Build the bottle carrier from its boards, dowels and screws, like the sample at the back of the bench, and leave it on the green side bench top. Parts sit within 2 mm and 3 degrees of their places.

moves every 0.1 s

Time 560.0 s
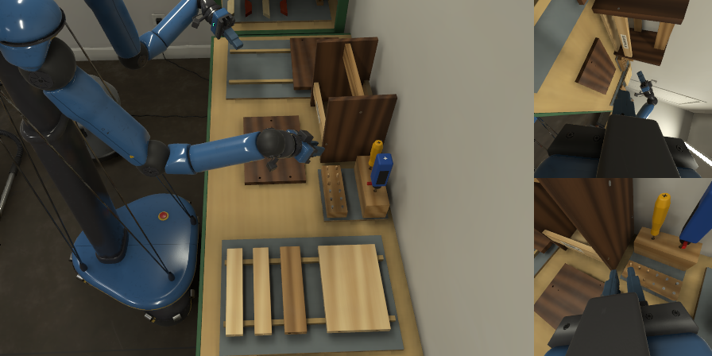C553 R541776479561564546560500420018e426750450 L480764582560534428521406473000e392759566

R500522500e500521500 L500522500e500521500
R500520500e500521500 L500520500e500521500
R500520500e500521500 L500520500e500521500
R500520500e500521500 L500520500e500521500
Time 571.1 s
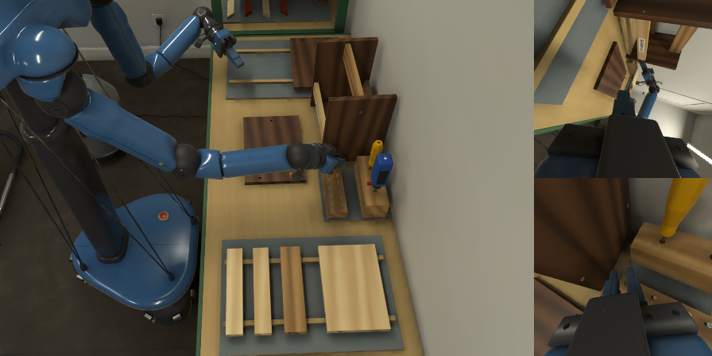C553 R561799487561565546560500420017e445758454 L480783582560534428521406473000e392779567

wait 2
R499501500
R500504500
R500508500501500500500
R500510500
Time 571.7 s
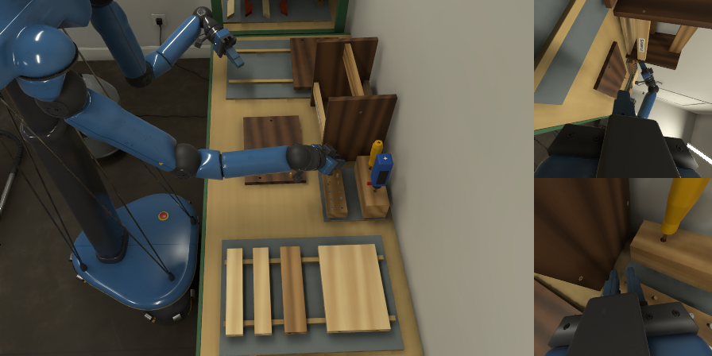C553 R561800488561564546560500420017e445758454 L480783583560534428521406473000e392779567

R500511499
R500509500
R500506500
R499504500
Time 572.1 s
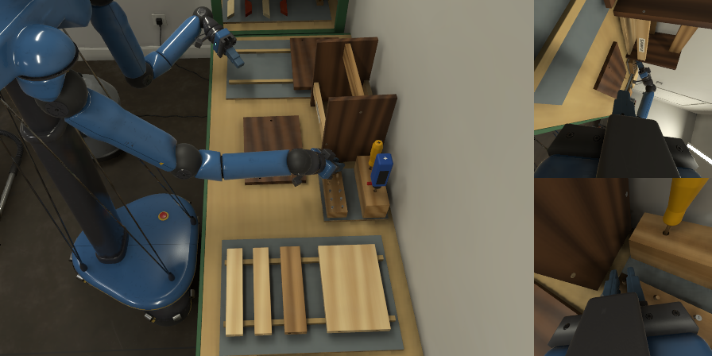C553 R561804487561564546560500420017e445757454 L480783582560534428521406473000e392779567

hold
hold
R500499500500500500483
hold
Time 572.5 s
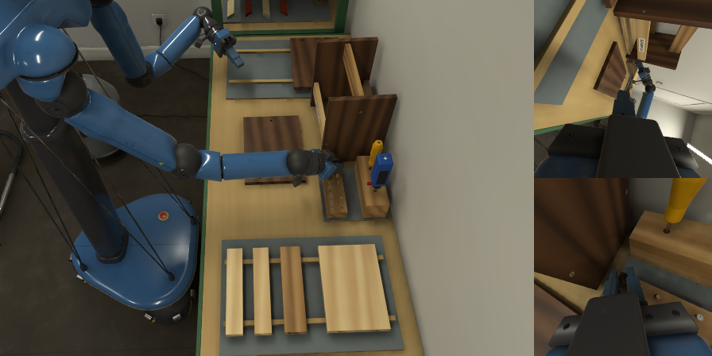C553 R560805487561564546560500420017e445757454 L480783582560534428521406473000e392779567

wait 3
R500500500
hold
hold
R500497500
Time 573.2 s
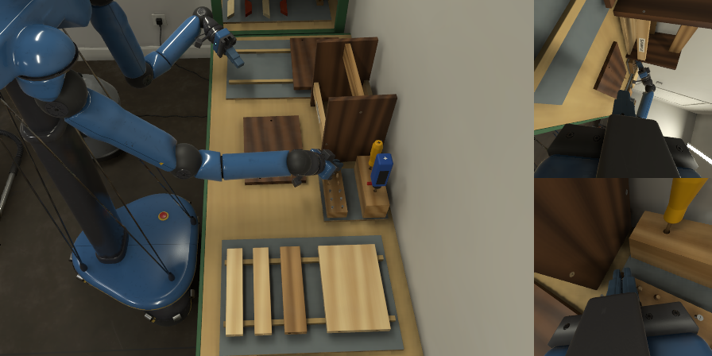C553 R561805487561564546560500420006e445757454 L480783582560534428521406473000e392779567

R500494500
R500490500
R498486500
R494482499501500499500
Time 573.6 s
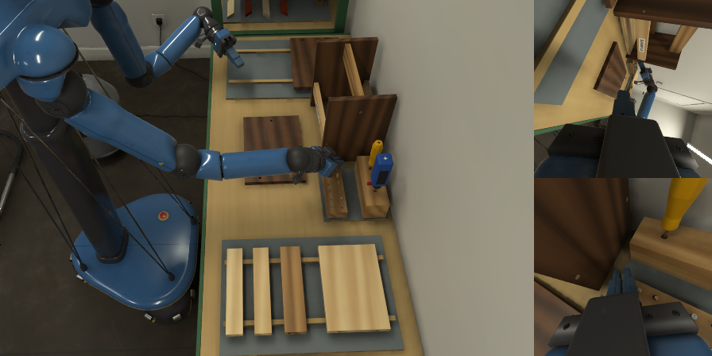C553 R561802487561564546560500420006e445758454 L480783582560534428521406473000e392779567

R487481498501500498500
R475484496503500497500
R463487494504501497500
R452493492505501498500
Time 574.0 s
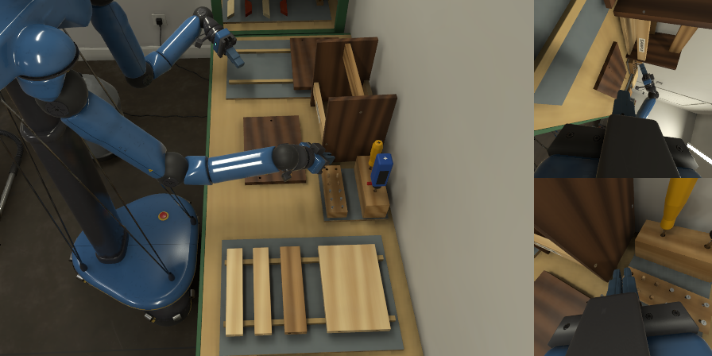C553 R550794486564560548559501420006e433766452 L480783583560534428521406473000e392779567

R445498491506501499500
R441504492506502501500
R440508494504501502500
R441512496501500503500
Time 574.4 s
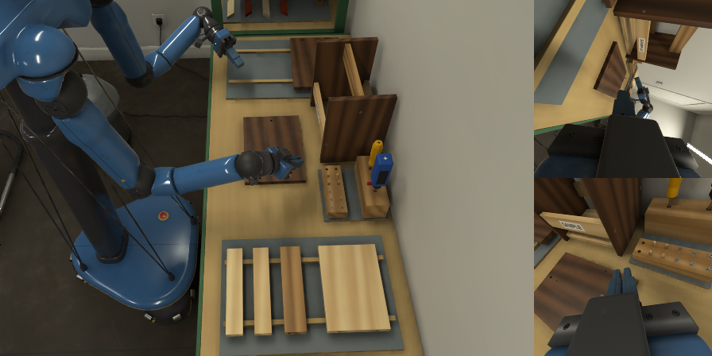C553 R525795482565557550557507418006e409777450 L480783582560534428521406473000e392779567

R443516499498499503500
R450518501496498502500
R458518502494498501500
R471514503494498500500
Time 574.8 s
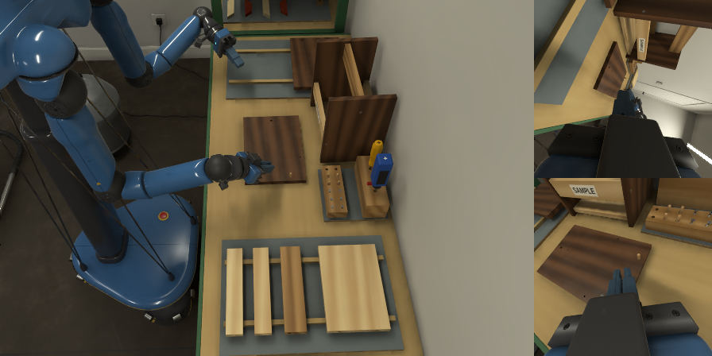C553 R503802482562562548559504419006e388780449 L480783583560534428521406473000e392779567

R482510502495498500500
R492505501
R498501501499499500500
R500500500
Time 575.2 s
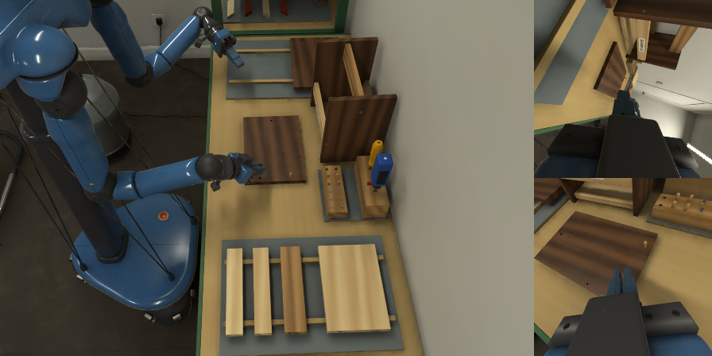C553 R498804483561564547560500420006e384780449 L480783583560534428521406473000e392779567

hold
hold
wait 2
R500501500
R501503500499500501500
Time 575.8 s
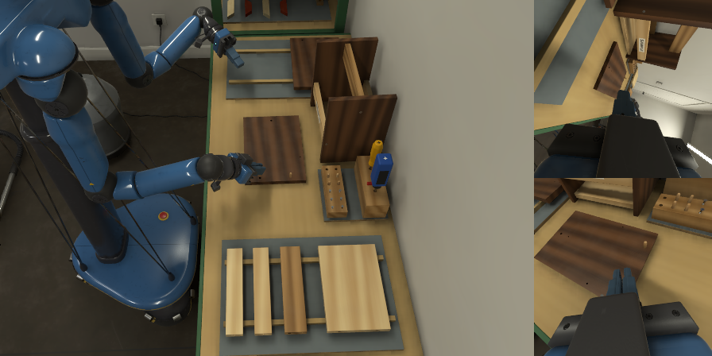C553 R498804483561564547561500420006e384780449 L480783582560534428521406473000e392779567

R500506500499500502500
R500508500499500502500
R500509499
R500509499
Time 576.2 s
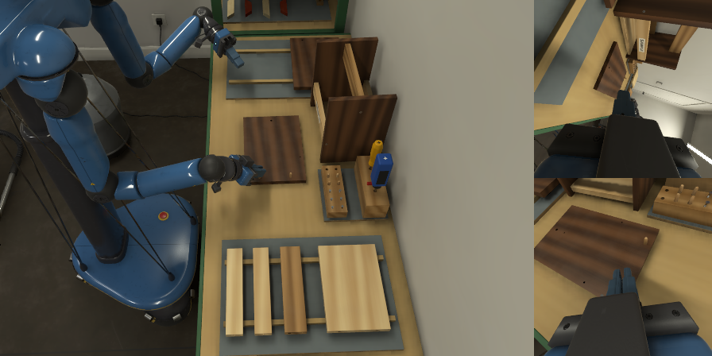C553 R499808483560566546561500420006e385780449 L480783583560534428521406473000e392779567

R500511500
R500513500
R500513500
R500513500
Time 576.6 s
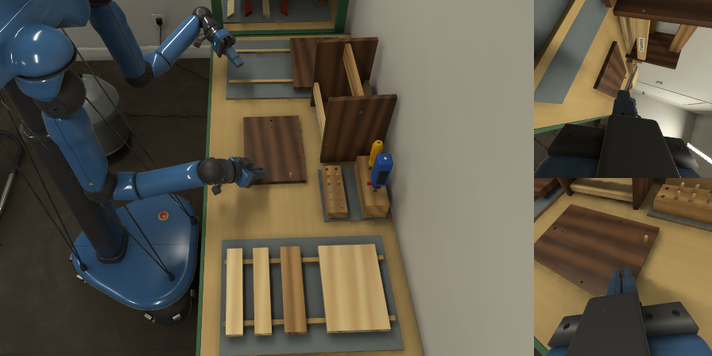C553 R499809483561564546560500420006e384780449 L479783582560534428521406473000e392779567

R500513500
hold
hold
hold
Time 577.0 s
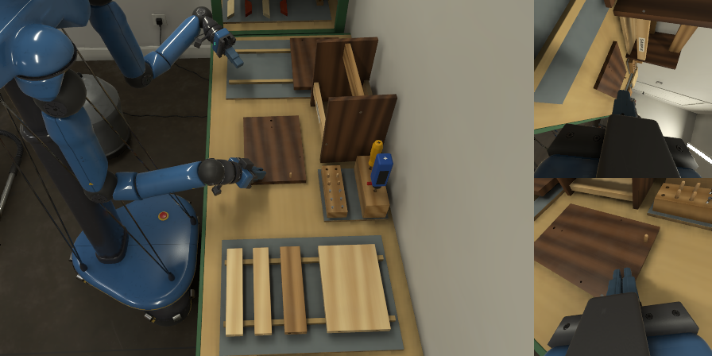C553 R499810483561564546560500420006e384780449 L479783583560534428521406473000e392779567

R500508500
R500505499
R499502500
R499500500499500501511
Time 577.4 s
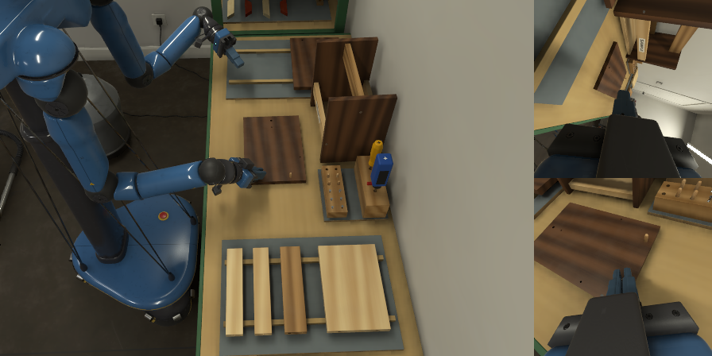C553 R499810483560565546561500420006e384780449 L480783583560534428521406473000e392779567

R499499500
hold
hold
R500499500
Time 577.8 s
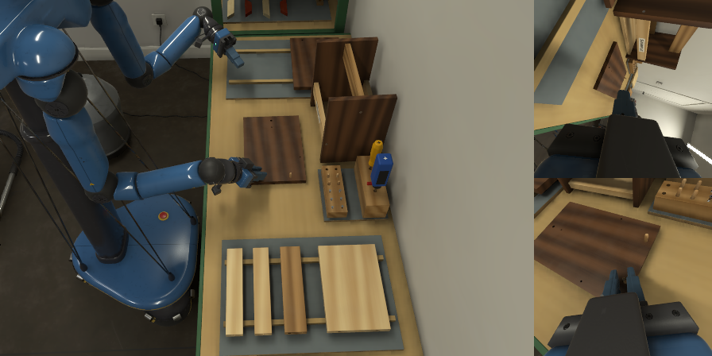C553 R498810483560566546561500420017e384780449 L480783582560534428521406473000e392779567

R501497500
R501494499
R502490499
R505486499499500499500
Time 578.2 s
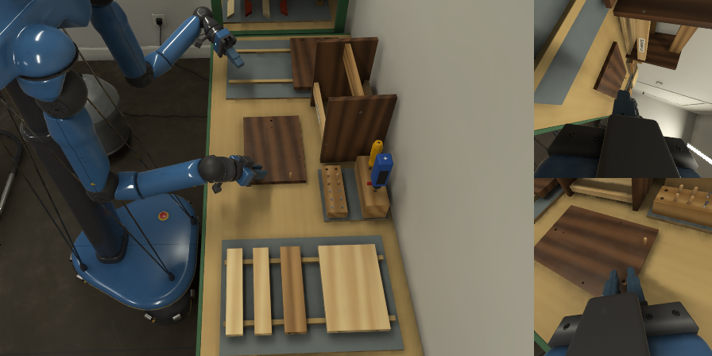C553 R499807483560566545561500420017e385780449 L480783582560534428521406473000e392779567

R514482497498499497500
R524480495498499495500
R535482494499499495500
R544485493500498496500
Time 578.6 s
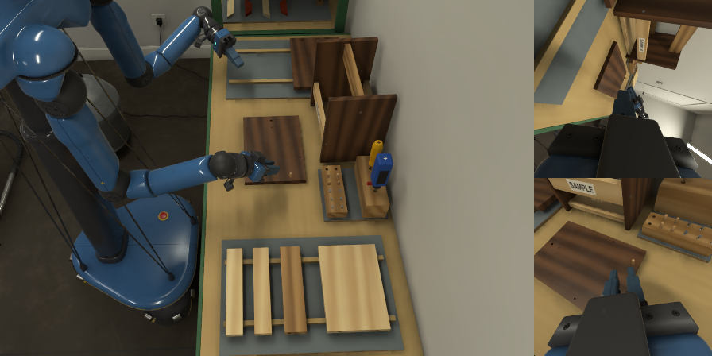C553 R511799481564563545562494422017e394779450 L480783583560534428521406473000e392779567

R550487493501499498500
R552490494503500500500
R553493496505501503500
R552496497505501504500
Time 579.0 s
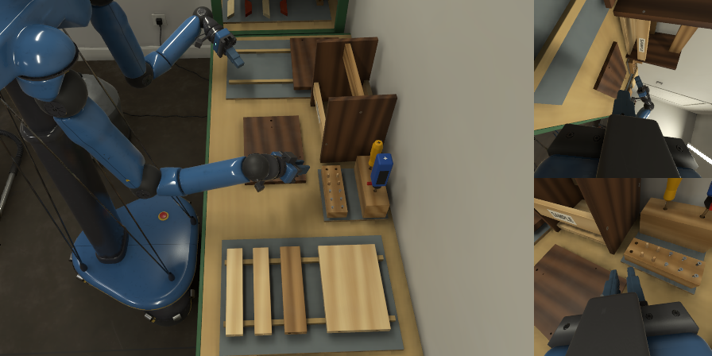C553 R532795478563561548562498422017e416774449 L480783582560534428521406473000e392779567

R548499500503502504500
R543503502500502503500
R532506504498502502500
R521508504497501501500
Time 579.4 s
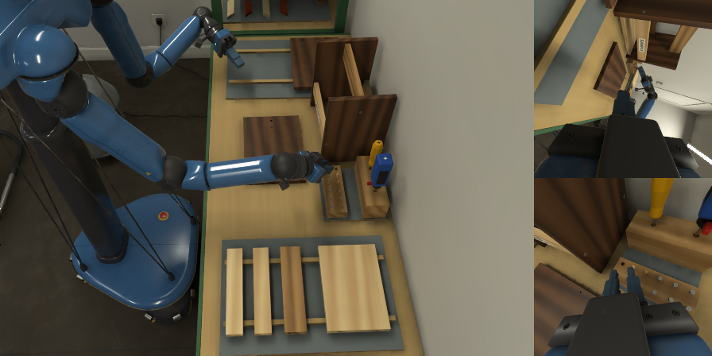C553 R552797479561564547560502420017e435765450 L480783582560534428521406473000e392779567

R511507503497501500500
R504505502
hold
hold
hold
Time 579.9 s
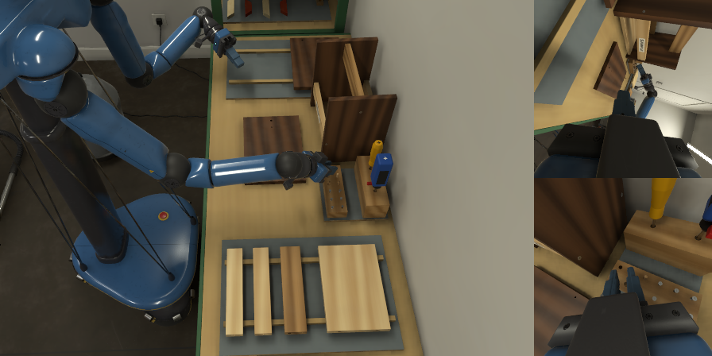C553 R553799480561565546560500420017e438763451 L480783582560534428521406473000e392779567

hold
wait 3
R499502499
R499505499
R500508499
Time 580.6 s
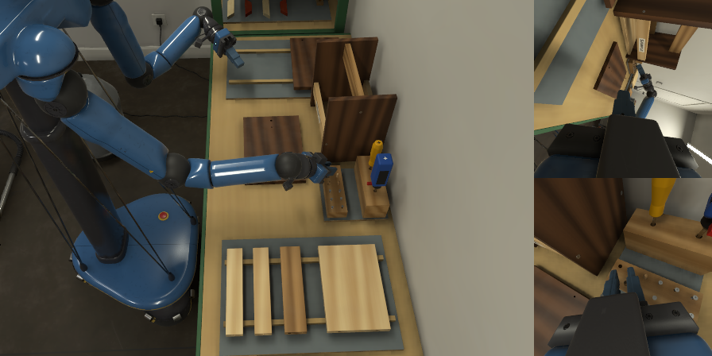C553 R553800480561565546560500420017e437764451 L480783583560534428521406473000e392779567

R500509500
R499509500500499499500
R499509500
R500506499
